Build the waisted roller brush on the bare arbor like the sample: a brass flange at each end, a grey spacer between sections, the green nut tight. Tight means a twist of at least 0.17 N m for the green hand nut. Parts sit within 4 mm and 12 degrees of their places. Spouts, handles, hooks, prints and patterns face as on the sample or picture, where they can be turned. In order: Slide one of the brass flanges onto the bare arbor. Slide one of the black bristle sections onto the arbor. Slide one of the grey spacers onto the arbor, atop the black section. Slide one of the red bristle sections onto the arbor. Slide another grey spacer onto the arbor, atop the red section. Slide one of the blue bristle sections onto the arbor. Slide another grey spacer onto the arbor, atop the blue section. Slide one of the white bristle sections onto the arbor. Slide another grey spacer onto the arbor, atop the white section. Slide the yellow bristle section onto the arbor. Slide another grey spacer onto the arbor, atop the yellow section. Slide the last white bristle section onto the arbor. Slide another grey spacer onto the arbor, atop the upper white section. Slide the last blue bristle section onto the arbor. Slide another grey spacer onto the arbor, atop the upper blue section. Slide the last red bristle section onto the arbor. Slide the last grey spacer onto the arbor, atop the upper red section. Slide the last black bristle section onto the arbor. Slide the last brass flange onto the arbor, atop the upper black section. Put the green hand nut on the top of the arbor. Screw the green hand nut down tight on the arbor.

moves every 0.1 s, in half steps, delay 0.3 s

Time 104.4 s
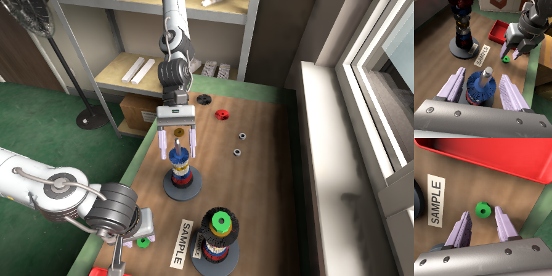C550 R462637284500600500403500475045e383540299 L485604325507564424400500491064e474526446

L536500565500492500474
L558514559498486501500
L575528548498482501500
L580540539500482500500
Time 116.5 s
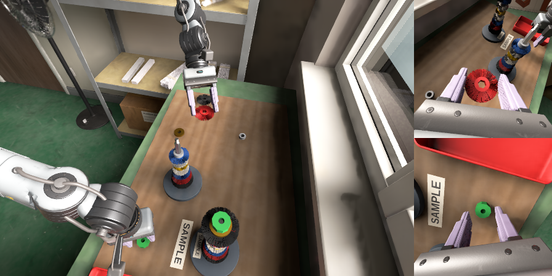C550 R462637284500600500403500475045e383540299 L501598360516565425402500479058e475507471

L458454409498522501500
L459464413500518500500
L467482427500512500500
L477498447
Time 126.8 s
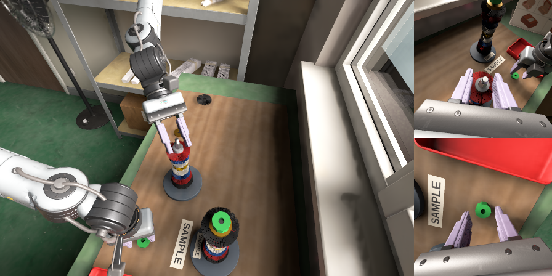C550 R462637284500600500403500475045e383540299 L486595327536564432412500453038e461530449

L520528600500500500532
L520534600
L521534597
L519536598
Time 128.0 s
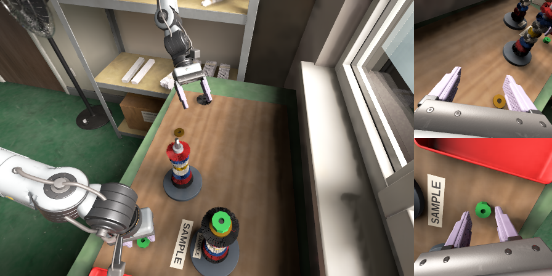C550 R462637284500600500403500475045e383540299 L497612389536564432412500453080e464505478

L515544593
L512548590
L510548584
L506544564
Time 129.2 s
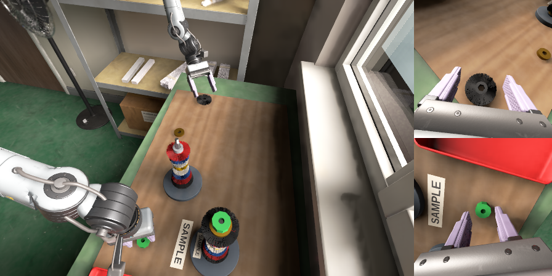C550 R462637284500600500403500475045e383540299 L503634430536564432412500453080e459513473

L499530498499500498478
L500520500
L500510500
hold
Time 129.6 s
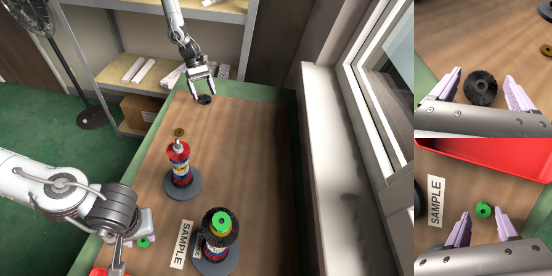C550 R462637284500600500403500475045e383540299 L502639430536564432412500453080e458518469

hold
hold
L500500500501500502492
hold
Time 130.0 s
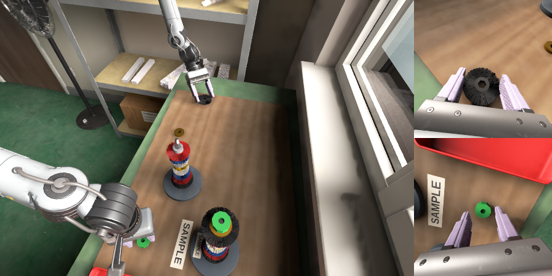C550 R462637284500600500403500475045e383540299 L502642430536564432412500453064e457521465

hold
hold
L499480492
L496458480
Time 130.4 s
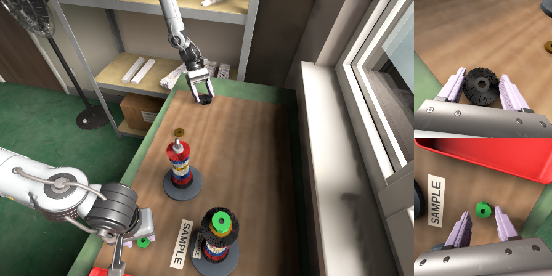C550 R462637284500600500403500475045e383540299 L502642430536564432412500453064e458521465

L494442464501504497500
L492434441499510498500
L487434423498514501500
L487436417498516501500
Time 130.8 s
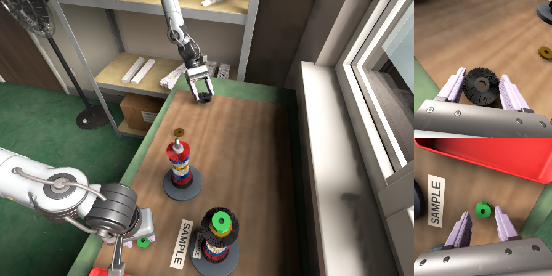C550 R462637284500600501403500475045e383540299 L502636427536565433412500453064e459516470

L486440415500518500500
L486442415500518500500
L487444413498516501500
L486446411498516501500
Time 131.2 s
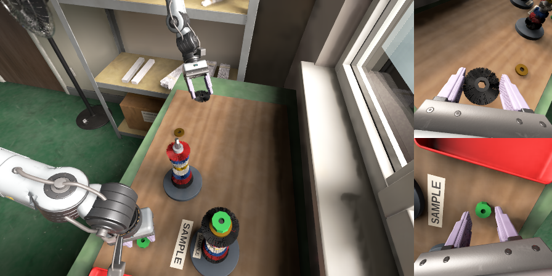C550 R462637284500600500403500475045e383540299 L499622410529564429407501463064e465504479

L486448409500518500500
L486450411500518500500
L486450411500518500500
L485452412500518500500
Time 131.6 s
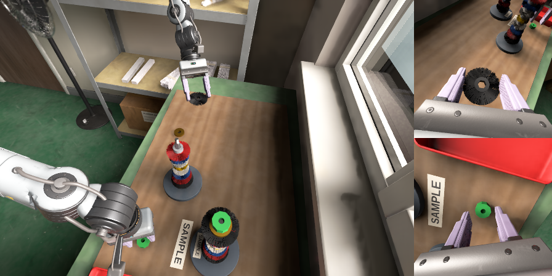C550 R462637284500600500403500475045e383540299 L496610391519564426403500475064e470499480

L486452409500516500500
L485452407499516503500
L485454407501518502500
L488456408500518500500
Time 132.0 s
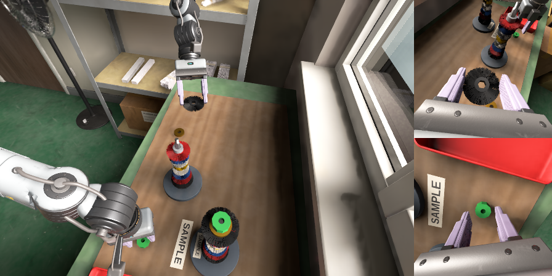C550 R462637284500600500403500475045e383540299 L493599372510565424401501488064e474500477

L488458408500516500500
L485460407500516500500
L485468407500514500500
L486474409500510500500
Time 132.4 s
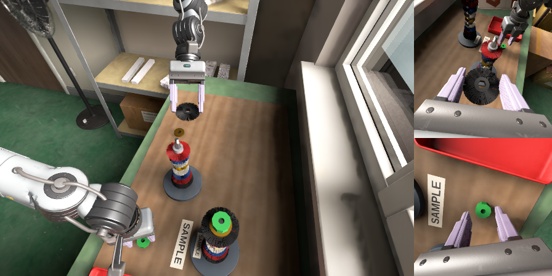C550 R462637284500600500403500475045e383540299 L489589351499565424400500501064e480505470

L489488427
L493502449500502500500
L496504474
hold
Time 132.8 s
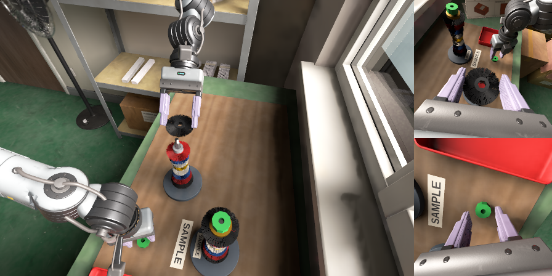C550 R462637284500600500403500475045e383540299 L486582331493565424401500510064e485512457

hold
hold
L499506496498504501500
L495514493498508501500
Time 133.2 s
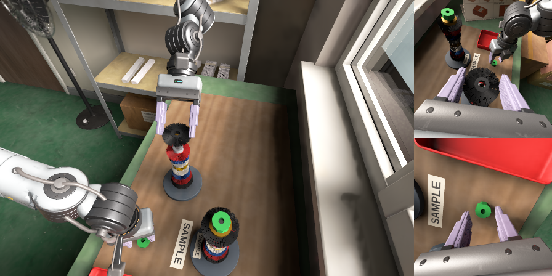C550 R462637284500600500403500475045e383540299 L485583326492565424401500510064e486516451

L496518495500506500500
L499522498
L500526500
L500526500
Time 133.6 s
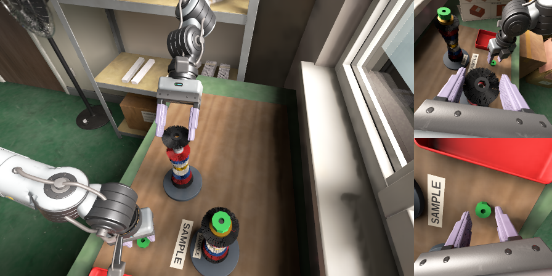C550 R462637284500600500403500475045e383540299 L485585325490564424401500514064e487516450

L500524500
L500522500500500500516
L500516500
L500510500
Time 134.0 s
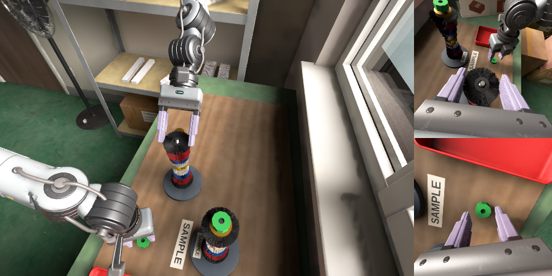C550 R462637284500600500403500475045e383540299 L485590325489564424401500514064e486518448

hold
hold
hold
hold
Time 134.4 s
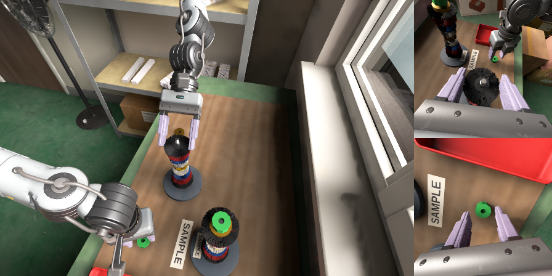C550 R462637284500600500403500475045e383540299 L485593325489564424401500514068e485519447

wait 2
L499492520
L496488540
L491502564500494500500
L484520573498486501473
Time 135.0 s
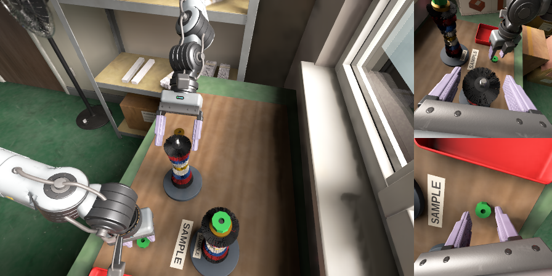C550 R462637284500600500403500475045e383540299 L485593325489564424401500514080e485519447

L479540579498478501500
L481550576500472500500
L484558575500470500500
L488564573500470500500
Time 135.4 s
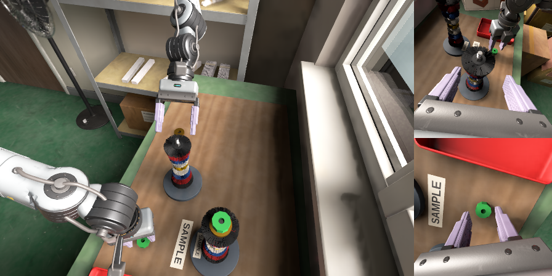C550 R462637284500600501403500475045e383540299 L482595340495564423400500507080e482515458

L490566573500470500500
L491566570500470500500
L493568569500470500500
L495570569500472500500
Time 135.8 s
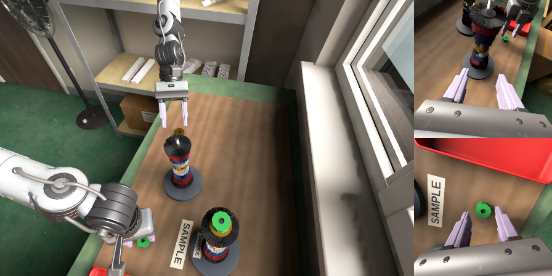C550 R462637284500600501403500475045e383540299 L479608356511564424401500485053e470514467

L498570565502472499500
L499568558502474499500
L501556540500482500500
L503542525500492500500
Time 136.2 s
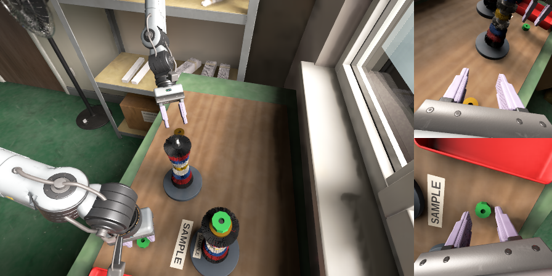C550 R462637284500600500403500475045e383540299 L478623372527564428407499464053e460518468

L504522511
hold
L502500499
hold
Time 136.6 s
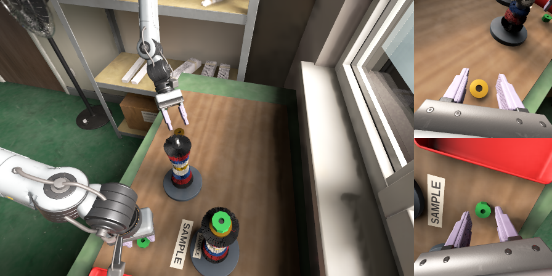C550 R462637284500600500403500475045e383540299 L478635380535564432411499454053e453523464

hold
hold
L500514500
L500528500
L499532498
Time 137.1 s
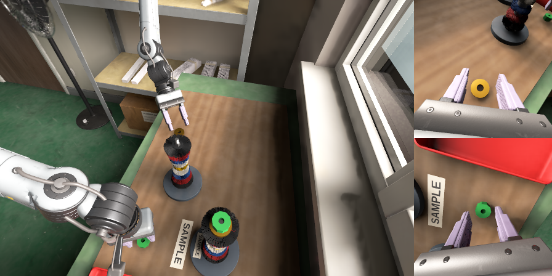C550 R462637284500600500403500475045e383540299 L478635380535564432411500454053e453523463

L499530498500498500477
L500520500
L500510500
hold
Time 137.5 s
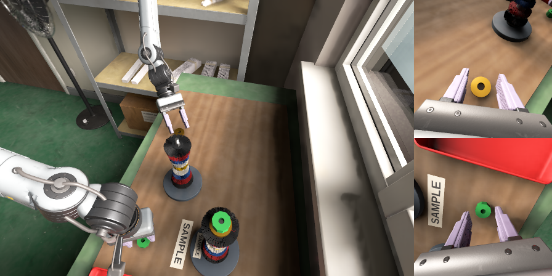C550 R462637284500600500403500475045e383540299 L478639380535564432411500454053e452526460

hold
hold
hold
hold
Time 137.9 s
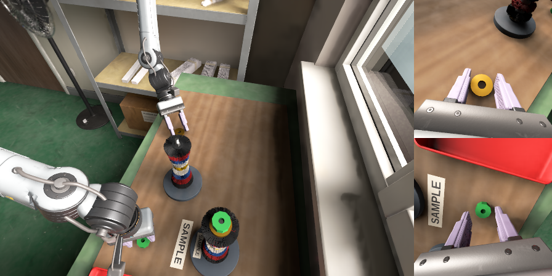C550 R462637284500600500403500475045e383540299 L479642379536564432412500453040e451528457

hold
L500476496
L502448488
L505426474
L507412457499502498500
L508408443
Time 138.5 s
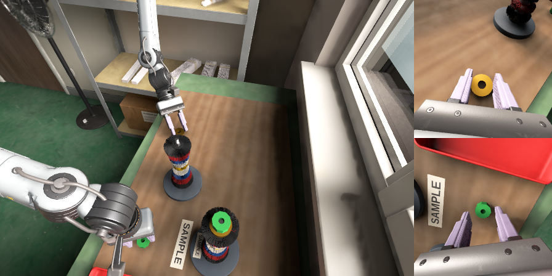C550 R462637284500600500403500475045e383540299 L478640379536564432412499453039e451527459

L510408438
L511410435
L510412434
L510416432
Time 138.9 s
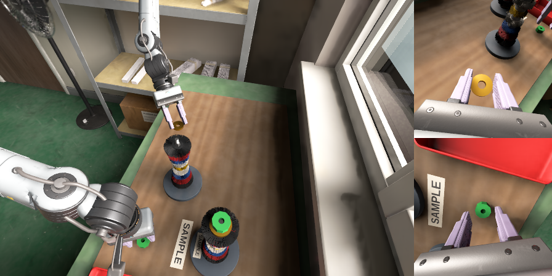C550 R462637284500600500403500475045e383540299 L480622371536564432411500454039e456520467

L512418431
L512418427
L512424422
L512436416
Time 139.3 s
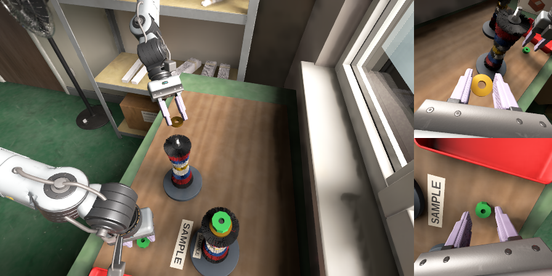C550 R462637284500600500403500475045e383540299 L482603356536564432411500454039e459518468

L513448413e502538445
L511470425
L508488443
L504498473
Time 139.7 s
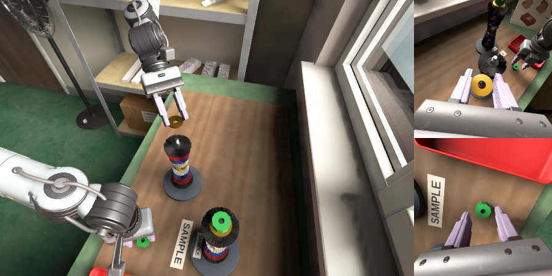C550 R462637284500600500403500475045e383540299 L484587339536564432411500454039e462522461

L502500493
hold
L500500500
hold
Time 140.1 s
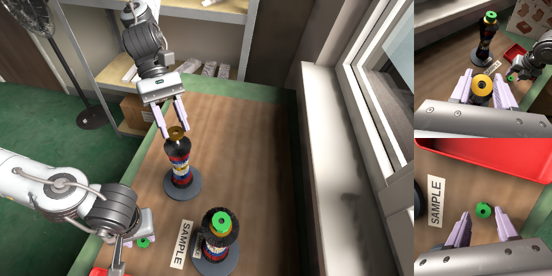C550 R462637284500600500403500475045e383540299 L486583327536564432411500454039e462528452

L500506496
R500502500 L503514492
R499514498 L502518493
R500526500498500501500e515502500 L502522499
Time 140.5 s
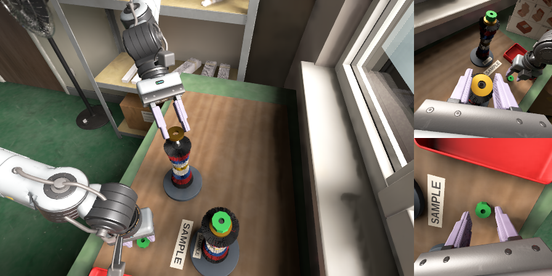C550 R462637284500600500403500475045e383540299 L486583327536564432411500454039e462528452

R500532500 L501524502
R501530502500500500477 L501524502500500500513
R499520498 L499516498
L499510498
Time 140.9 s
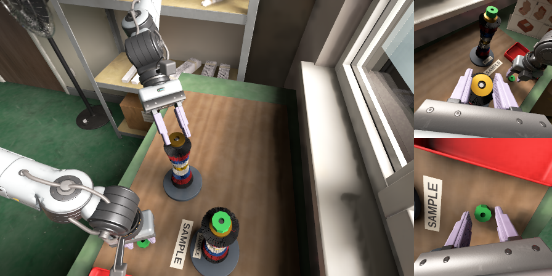C550 R462641284500600500403500475045e385540299 L487587326536564432411500454039e462529450

R498502501
hold
hold
hold
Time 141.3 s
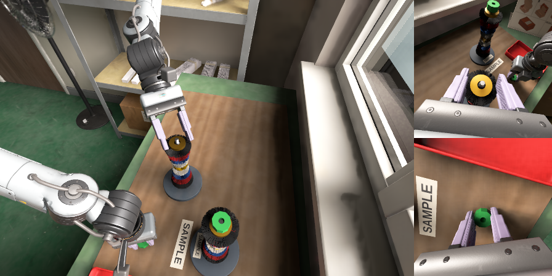C550 R462644284500600500403500475030e387541298 L486591325536564432411500454052e461530449

R500502500500500500490
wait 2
R502478506500498500500 L490498519
R504452511500496500500 L479500540497502499500
R508428527500486500500 L468518556492506497500
R515412537500474500500 L468540560490508495535
R520406546500468500500 L475564551490508495500
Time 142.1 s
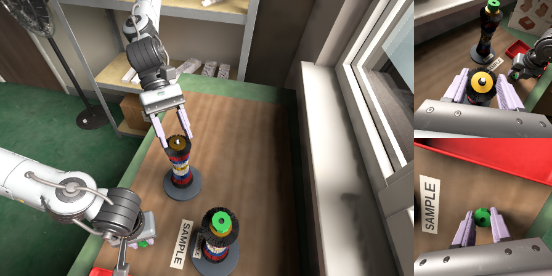C550 R463641284500600500403500474030e386540299 L485590328536564432411500454052e461529450

R522408551500466500500 L485584534489508494500
R525408553501464502500 L494594513487510494500
R524410555501464502500 L502596499488510496500
R527412558500464500500 L511594485490508497500
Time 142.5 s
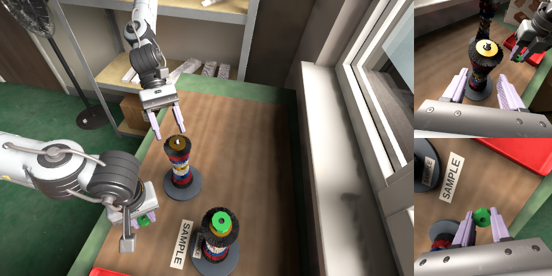C550 R466622293501600500410500456030e380540298 L479601340534557425409500459062e458525459

R525414559500464500500 L515590473492506497500
R527418563501466502500 L522580457
R529422568501466502500e538504520 L526568447
R533432573500468500500 L523548450
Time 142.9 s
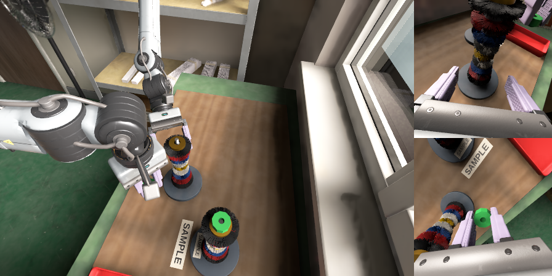C550 R471602306500600499426500433030e381540298 L480622338530549418406500465087e457531449

R533448577500470500500 L517530461
R528472571500482500500 L510522481
R523490553 L503520497
R510498526 L498520501
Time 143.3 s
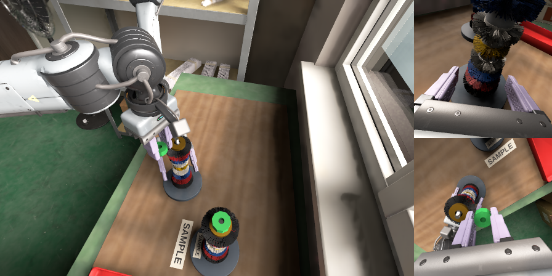C550 R478586321500600499445499417030e389541302 L485635327530548417406500466087e456538429

R503500507 L498518501
L500516500
L498522505
hold
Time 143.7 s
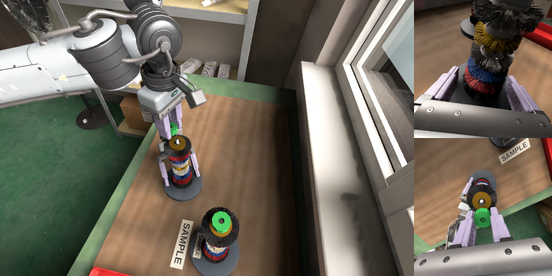C550 R482583330500600499449499414030e396541305 L486638326530548417406500466087e455539422

R496500501500498500500
hold
R498500501
R500502500501498502500
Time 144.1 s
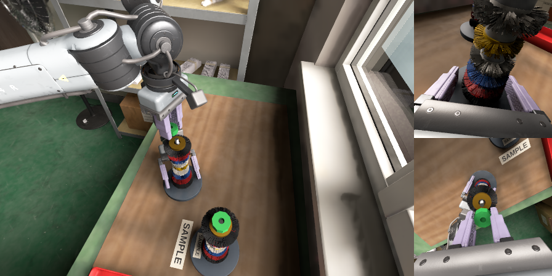C550 R482583330500600499449499414030e396540305 L487638324530546416406500466087e454539419

R507504495501484502500
R514508492500470500500
R514512492502464499500
R507512495502462499500
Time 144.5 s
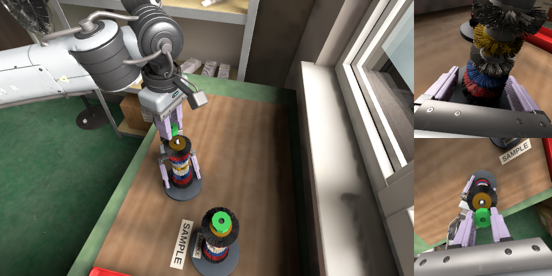C550 R482584330500600500452499413030e396541305 L487638324531545416406500466087e454539419

R501514497500462500500
R498514501500464500500
R498514501500478500500
R498514501
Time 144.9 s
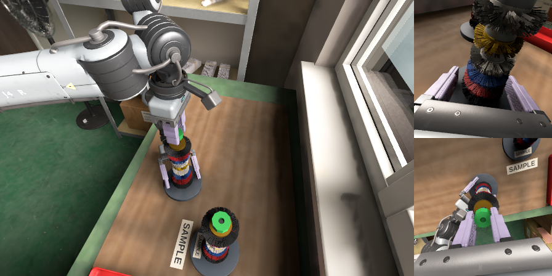C550 R485586328500600500477500403030e398540307 L487638324531545416406500466087e454539419

R498508501
hold
hold
R498508501500546500500
R498508501500594500500
